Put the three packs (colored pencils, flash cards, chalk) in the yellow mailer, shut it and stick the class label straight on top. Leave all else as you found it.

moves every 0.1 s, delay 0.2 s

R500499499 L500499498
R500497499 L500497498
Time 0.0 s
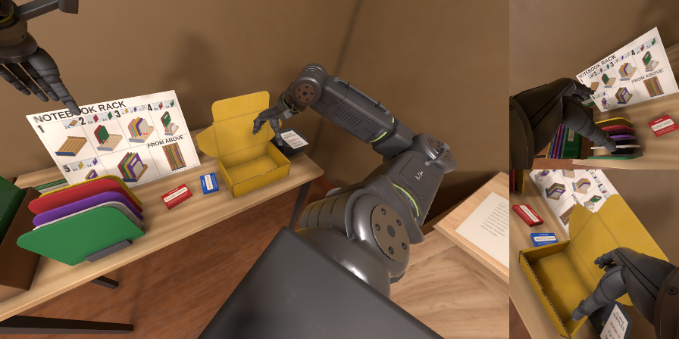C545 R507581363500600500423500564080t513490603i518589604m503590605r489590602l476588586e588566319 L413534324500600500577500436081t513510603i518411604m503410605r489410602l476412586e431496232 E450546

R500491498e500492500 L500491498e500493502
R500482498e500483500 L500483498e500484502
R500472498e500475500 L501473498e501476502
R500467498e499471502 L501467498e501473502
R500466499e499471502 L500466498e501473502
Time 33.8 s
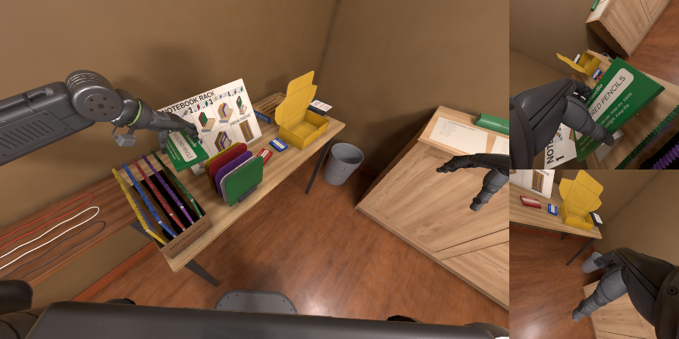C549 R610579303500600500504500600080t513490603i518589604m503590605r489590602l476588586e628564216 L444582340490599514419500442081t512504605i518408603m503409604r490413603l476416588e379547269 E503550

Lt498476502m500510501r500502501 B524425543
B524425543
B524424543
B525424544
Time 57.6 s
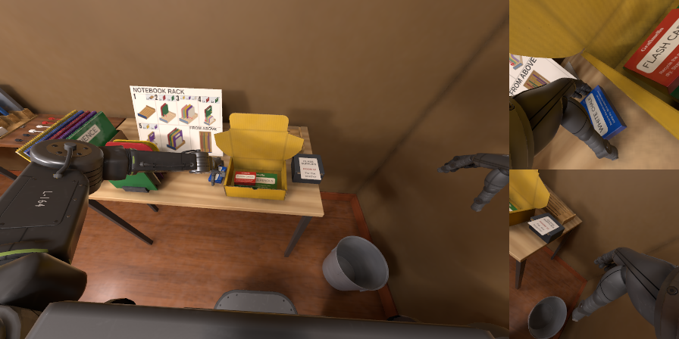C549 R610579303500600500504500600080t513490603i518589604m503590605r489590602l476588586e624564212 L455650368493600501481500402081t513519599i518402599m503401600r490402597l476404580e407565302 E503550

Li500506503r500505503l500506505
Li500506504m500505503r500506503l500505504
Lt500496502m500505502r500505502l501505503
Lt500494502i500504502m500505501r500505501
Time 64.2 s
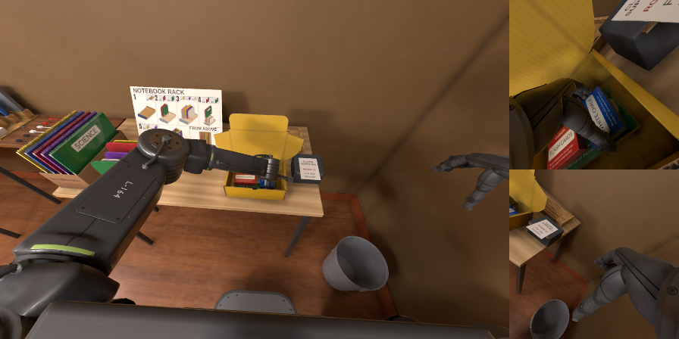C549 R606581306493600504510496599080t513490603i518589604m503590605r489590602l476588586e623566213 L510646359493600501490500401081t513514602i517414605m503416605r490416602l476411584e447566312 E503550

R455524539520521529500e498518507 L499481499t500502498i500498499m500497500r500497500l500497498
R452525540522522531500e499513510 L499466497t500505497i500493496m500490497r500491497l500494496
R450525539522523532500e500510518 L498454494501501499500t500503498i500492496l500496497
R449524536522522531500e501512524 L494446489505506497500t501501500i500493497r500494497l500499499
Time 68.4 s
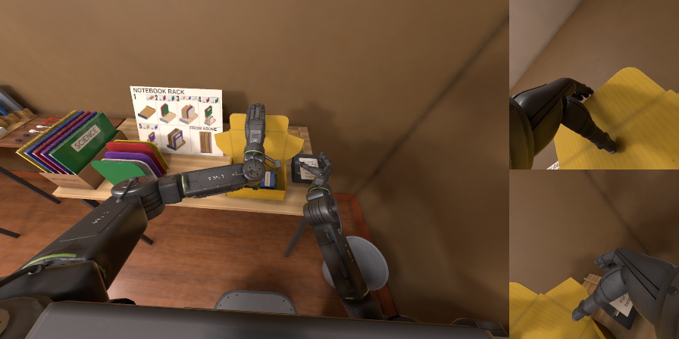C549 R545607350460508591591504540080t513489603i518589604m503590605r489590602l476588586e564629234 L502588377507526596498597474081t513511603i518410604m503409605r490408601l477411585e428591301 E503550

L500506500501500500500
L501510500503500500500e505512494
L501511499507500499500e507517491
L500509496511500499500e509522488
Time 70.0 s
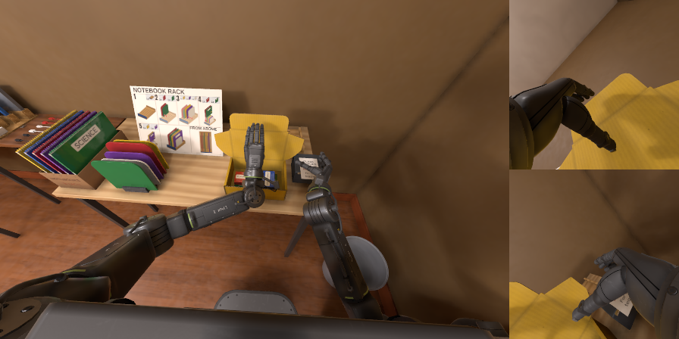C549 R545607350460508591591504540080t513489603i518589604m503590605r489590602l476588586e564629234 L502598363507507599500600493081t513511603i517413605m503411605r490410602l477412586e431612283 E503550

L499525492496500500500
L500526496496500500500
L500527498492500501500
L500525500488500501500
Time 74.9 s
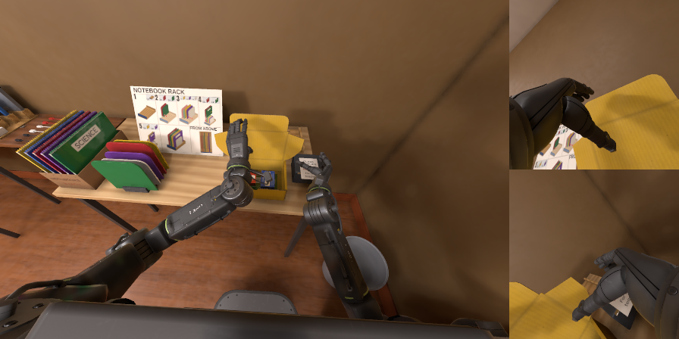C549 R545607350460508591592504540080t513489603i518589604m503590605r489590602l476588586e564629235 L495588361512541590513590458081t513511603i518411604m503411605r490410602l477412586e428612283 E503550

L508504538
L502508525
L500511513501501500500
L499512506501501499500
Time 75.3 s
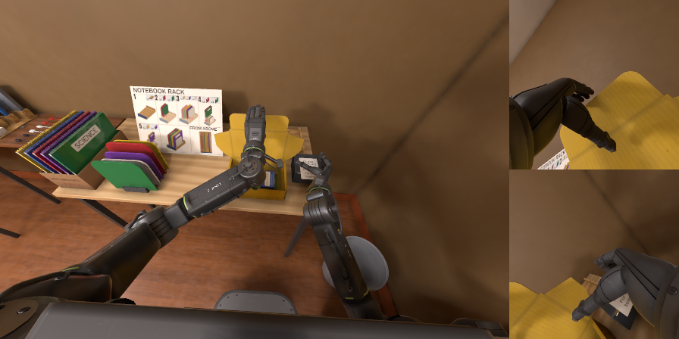C549 R545607350460508591591504540080t513489603i518589604m503590605r489590602l476588586e564629234 L502588375506540591497592460081t513511603i518411604m503411605r490410602l477412586e434607290 E503550

L500510503
hold
L500502500
Li499502501
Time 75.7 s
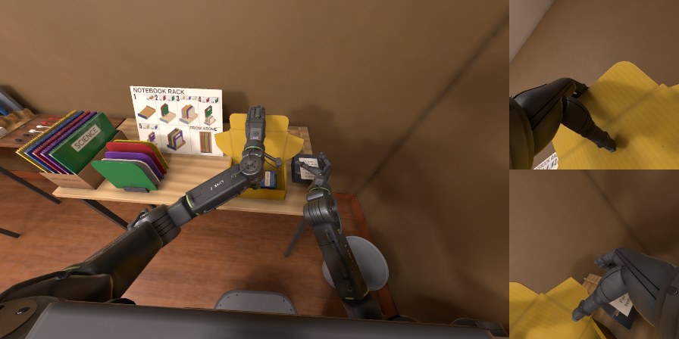C549 R545607350460508591591504540080t513489603i518589604m503590605r489590602l476588586e564629234 L502591378506539592497592461081t513511603i518409604m503411605r490410602l477412586e435608289 E503550

Li499503501
hold
L499502499502500500500i500505502
L499504497504500500500i500505502
L499506496507500500500
L499506495510500499500i500505502
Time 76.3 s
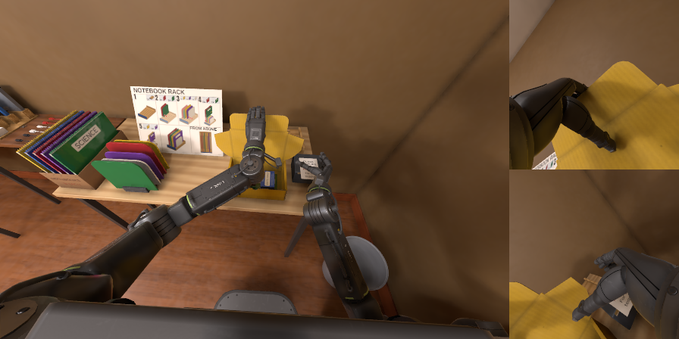C549 R545607350460508591591504540080t513489603i518589604m503590605r489590602l476588586e564629235 L503591378507538592497592462081t513511603i517409604m503411605r490410602l477412586e435608289 E503550

L499506494511500499500
L499506494513500499500i500507503
L499506493513500499500t500499500i500508503
L499506493514500499500i500509503
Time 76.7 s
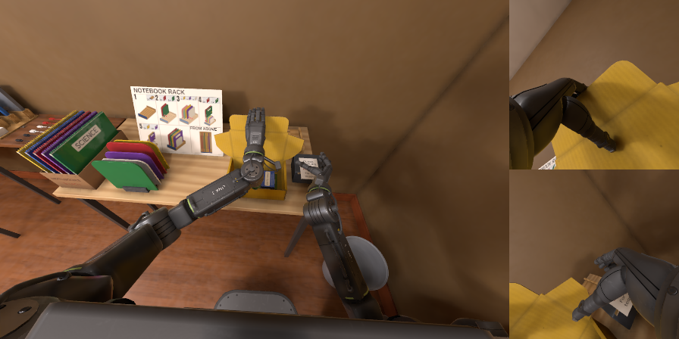C549 R545607351460508591591504540080t513489603i518589604m503590605r489590602l476588586e564629235 L502591377507526596498596474081t513511603i517408603m503411605r490410602l477412585e435610288 E503550

L498507492514500499500i500510503
L498508491515500499500l499501501
L499510488513500499500i500509503
L498511484510500499500i500510503
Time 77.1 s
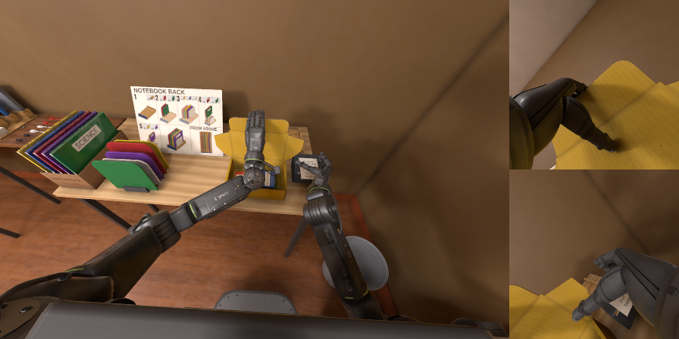C549 R545607351460508591591504540080t513489603i518589604m503590605r489590602l476588586e564629235 L502591374507513599499599487081t512511603i518409603m503411605r490410602l477412585e435610287 E503550

L498514481t501499500i500511504
L498517479500500500500i500513504e492507490
L498522480495500501500t500501500i500515505
L498526482492500501500i500518506l501502501
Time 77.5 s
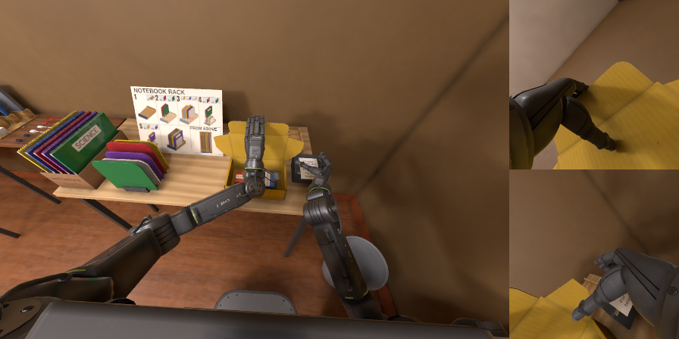C549 R545607351460508591591504540080t513489603i518589604m503590605r489590602l476588586e564629236 L502593368507503600500600497081t513509603i518404601m503411605r490410602l476411585e434612286 E503550

L498531487492500501500i500519506
L499532493494500501500i500518505
L499532494493500501500
L499532493490500501500
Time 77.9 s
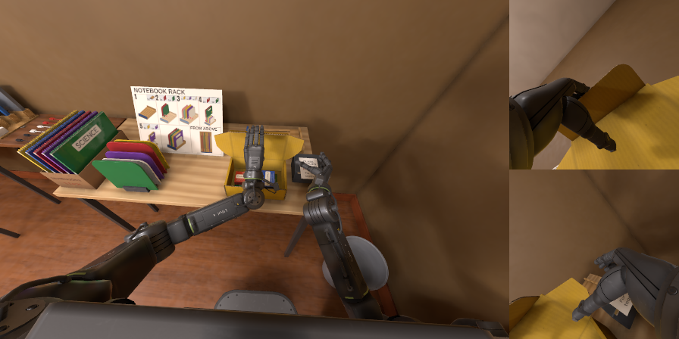C549 R545607351460508591591504540080t513489603i518589604m503590605r489590602l476588586e564629235 L501601363507510599500599490081t513511603i518415605m503411605r490410602l477413586e431615281 E503550

L499529493486500501500i500504501
L499524495482499501500i500503500
L499519498481499501500i500504500
L500514500482500501500
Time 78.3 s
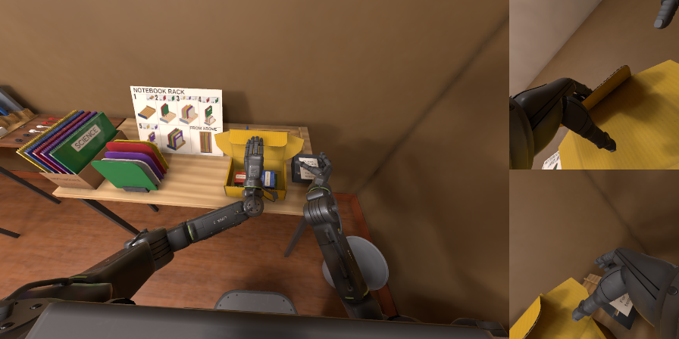C549 R545607350460508591591504540080t513489603i518589604m503590605r489590602l476588586e564629235 L501611361507523597498597477081t513511603i518415605m503411605r490410602l477413586e431617277 E503550

L500510501486500501500
L500507501491501501500i499509502
L499503496495500501500i499509502
L498502487497500500500i499510502
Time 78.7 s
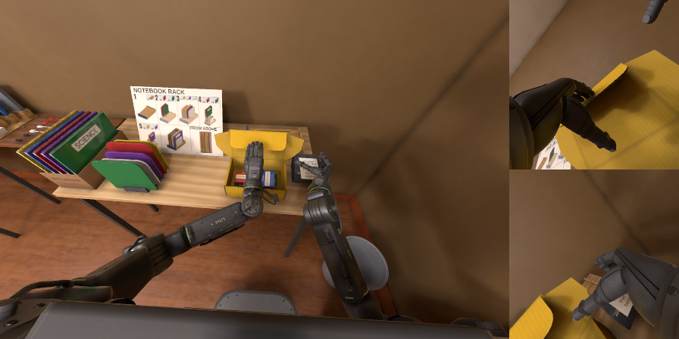C549 R545607350460508591591504540080t513489603i518589604m503590605r489590602l476588586e564629235 L501615361507538592498593462081t513511603i518414605m503410605r490410602l477413586e431618276 E503550

L495501473497500499500i500509502e489504487
L491500458496500496500e483507479
L482497458495500488500e477506475
L469495473494499476500i500493499e474504475
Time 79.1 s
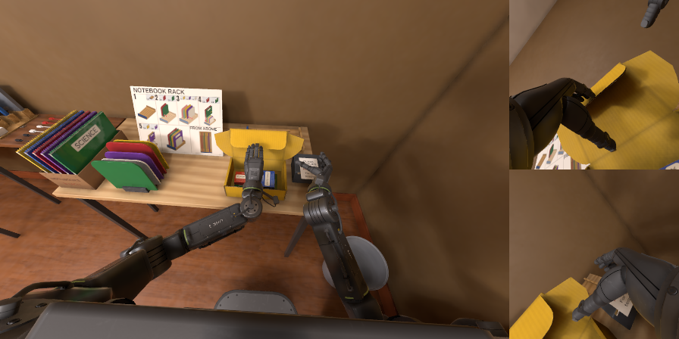C549 R545607350460508591591504540080t513489603i518589604m503590605r489590602l476588586e564629235 L500616354507542591498591458081t513511603i517423607m503409605r490410602l477413586e428619272 E503550

L458492491494499465500i500488498e473500479
L452491504494498459500e472498482
L450491508494498457500i500494498e473496483
L450491510494498456500e474495483
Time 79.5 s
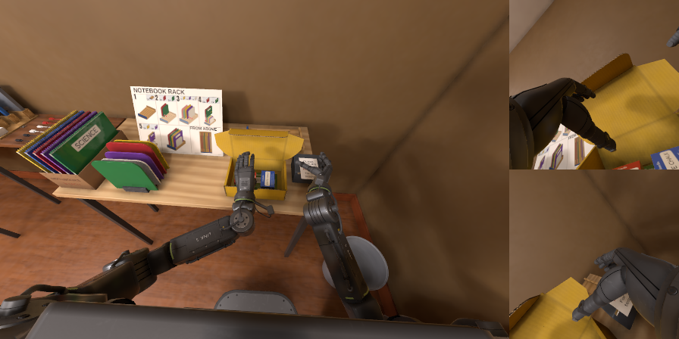C549 R545607350459508591591504540080t513489603i518589604m503590605r489590602l476588586e564629235 L492614348518544588521586453081t513511603i517415605m504410605r490410602l477413586e419620264 E503550

L450491510494498456500e475494483
L450491510495498456500e476494484
L451491510495498457500
L451491510495498457500
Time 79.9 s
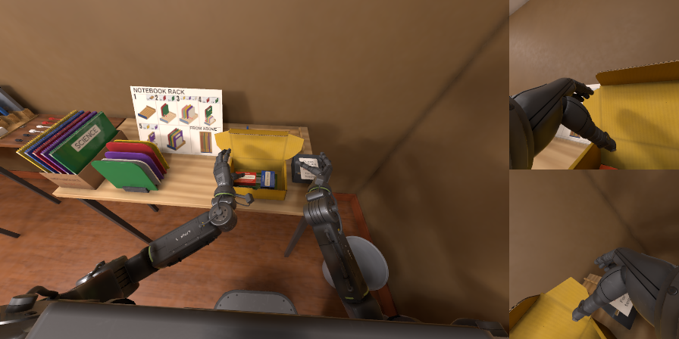C549 R545607350460508591591504540080t513489603i518589604m503590605r489590602l476588586e564629235 L476611351537536586559562448081t513511603i517411604m504410605r490410602l477413586e411618259 E503550

L453492509494498458500
L456492508495498460500e487497482
L463493507496499466500e496502481
L471495505497499473500e505507481
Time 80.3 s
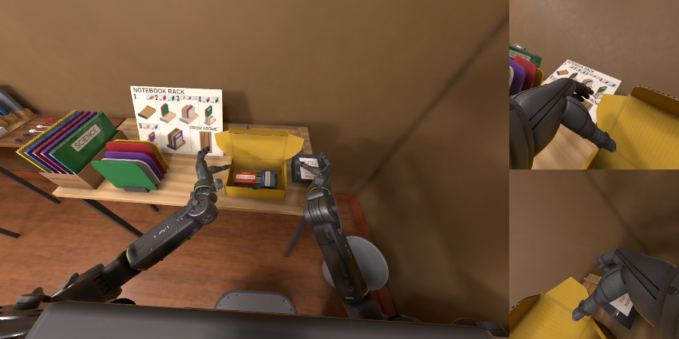C549 R545607350460508591591504540080t513489603i518589604m503590605r489590602l476588586e564629235 L461608354550520584581524446081t513511603i517411604m504410605r490410602l477413586e404616253 E503550

L481497503498499483500e508508485
L490498501499499491500e507506492
Le505503497
hold
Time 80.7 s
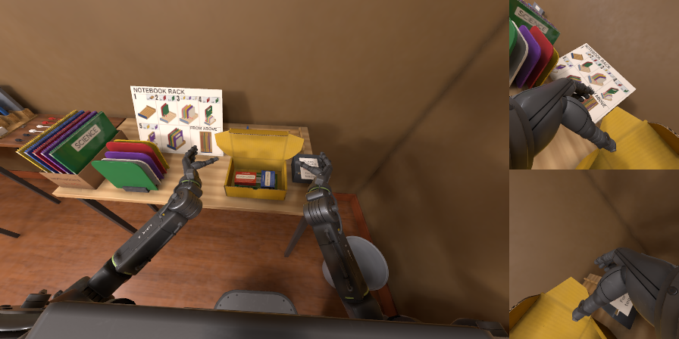C549 R545607350460508591591504540080t513489603i518589604m503590605r489590602l476588586e564629235 L452607356553508584585497447081t513511603i517411604m504410605r490410602l477413586e406618248 E503550

hold
hold
R497499507e502499511 L505499507500499500500e512506505
R493499517501501500500e503498522 L510500516e524511512
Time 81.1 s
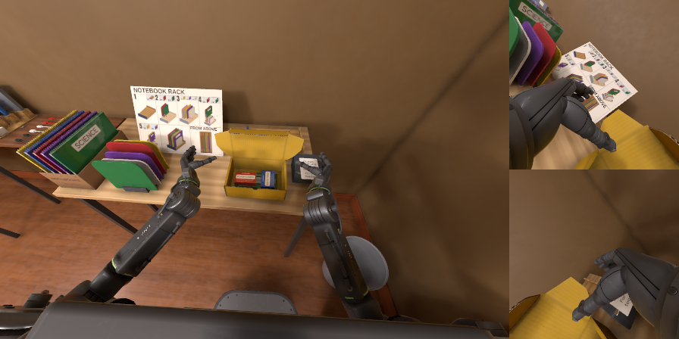C549 R545607350460508591591504540080t513489603i518589604m503590605r489590602l476588586e564629235 L452606356553507584585496447081t513511603i517411604m504410605r490410602l477413586e406618248 E503550

R487499534501502500500e501496541 L519500532500498500500
R482500546500503500500e495493552 L526501544500497500500
R479499552500504499500e485491556 L530501550500496501500
R479499550500504499500 L530501548500496501500
